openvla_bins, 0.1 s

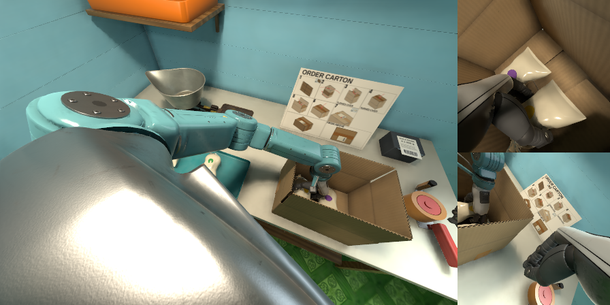R 562 166 372, 0 56 83, -4 -83 56, 0, tips 13 39 123, 22 48 125, 4 50 125. L 300 161 622, -39 42 82, -88 -43 -20, 59, tips 15 -9 125, 21 -83 125, 4 -83 125. Base. Head 49 56. Camera 641, 0 -56 -83

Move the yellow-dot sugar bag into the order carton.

128 128 128 128 128 128 0 128 128 128 128 128 128 128 128 128 128 120 117 128 128 128 153 128 128 128 128 128 128 128 128 128 128 128 128 128 128
